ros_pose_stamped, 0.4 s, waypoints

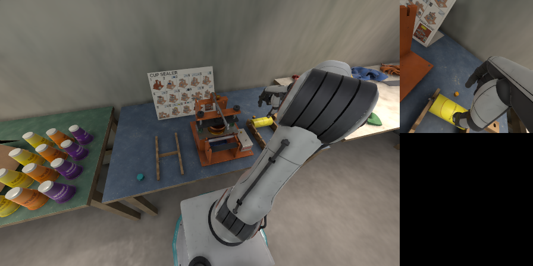R 511 -396 139, 3 1 -100, 100 -2 3, 47, tips 21 19 177, 21 114 178, 9 62 106, -14 57 94, -30 55 85. Base. Head -15 50. Camera 15 135 658, 62 -17 -77, -26 -97 0
pose: {position: {x: 0.5114, y: -0.3963, z: 0.1390}, orientation: {x: 0.713, y: 0.701, z: 0.015, w: 0.009}}
gripper: {position: 0.0474}
thumb: {thumb_x: 0.0210, thumb_y: 0.0192, thumb_z: 0.1769}
index: {index_x: 0.0215, index_y: 0.1139, index_z: 0.1783}
middle: {middle_x: 0.0090, middle_y: 0.0618, middle_z: 0.1057}
ring: {ring_x: -0.0138, ring_y: 0.0571, ring_z: 0.0938}
little: {little_x: -0.0300, little_y: 0.0553, little_z: 0.0849}
base: {forward: 0.0000, left: 0.0000, turn_left: 0.000}
head: {pan: -0.261, tilt: 0.874}

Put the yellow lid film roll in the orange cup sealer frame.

pose: {position: {x: 0.5012, y: -0.4111, z: 0.1046}, orientation: {x: 0.713, y: 0.699, z: -0.038, w: -0.040}}
gripper: {position: 0.0488}
thumb: {thumb_x: 0.0211, thumb_y: 0.0181, thumb_z: 0.1769}
index: {index_x: 0.0215, index_y: 0.1147, index_z: 0.1783}
middle: {middle_x: 0.0088, middle_y: 0.0613, middle_z: 0.1051}
ring: {ring_x: -0.0139, ring_y: 0.0571, ring_z: 0.0939}
little: {little_x: -0.0304, little_y: 0.0553, little_z: 0.0850}
base: {forward: -0.0001, left: 0.0000, turn_left: 0.000}
head: {pan: -0.259, tilt: 0.873}
